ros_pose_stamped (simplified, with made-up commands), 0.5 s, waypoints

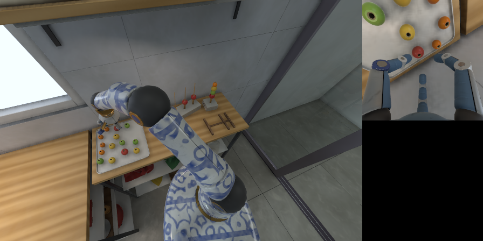R 475 482 80, 26 25 -93, 66 67 36, 54, tips 0 -35 147, 31 18 147, -31 18 147. Base. Camera 13 144 697, 58 -6 -81, -10 -99 0
pose: {position: {x: 0.4746, y: 0.4817, z: 0.0800}, orientation: {x: 0.374, y: 0.910, z: 0.165, w: 0.073}}
gripper: {position: 0.0545}
thumb: {thumb_x: 0.0000, thumb_y: -0.0347, thumb_z: 0.1466}
index: {index_x: 0.0308, index_y: 0.0176, index_z: 0.1468}
middle: {middle_x: -0.0307, middle_y: 0.0180, middle_z: 0.1471}
base: {forward: 0.0000, left: 0.0000, turn_left: 0.000}

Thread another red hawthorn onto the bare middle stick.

pose: {position: {x: 0.4745, y: 0.4818, z: 0.0667}, orientation: {x: 0.375, y: 0.909, z: 0.168, w: 0.073}}
gripper: {position: 0.0525}
thumb: {thumb_x: 0.0000, thumb_y: -0.0332, thumb_z: 0.1466}
index: {index_x: 0.0292, index_y: 0.0165, index_z: 0.1468}
middle: {middle_x: -0.0292, middle_y: 0.0169, middle_z: 0.1471}
base: {forward: 0.0003, left: -0.0001, turn_left: 0.000}
